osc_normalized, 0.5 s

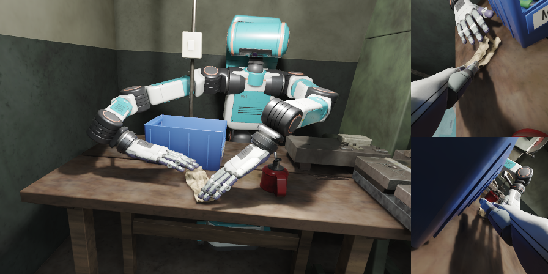R 564 -354 710, 4 32 -94, 13 94 33, 26, tips 56 104 74, 27 140 92, 4 150 97, -17 141 92, -39 120 81. L 669 -154 719, 5 14 -99, -8 99 14, 26, tips 55 -104 74, 27 -139 93, 4 -151 95, -17 -142 92, -40 -121 81. Camera 1205 -301 1036, -95 9 -29, 7 100 5

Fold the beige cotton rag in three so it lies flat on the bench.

[0.015, 0.051, -0.138, 0.070, -0.004, 0.002, 0.44, 0.000, 0.000, 0.000, 0.000, 0.000, 0.000, 0.000, -0.001, -0.007, 0.000, 0.000, 0.000, 0.000, 0.000, 0.000, 0.000, 0.000, 0.000, 0.000, 0.000, 0.000, 0.76, 0.000, 0.000, 0.000, -0.004, -0.009, 0.002, 0.005, 0.015, 0.003, 0.000, 0.000, 0.000, 0.000, 0.000, 0.000]
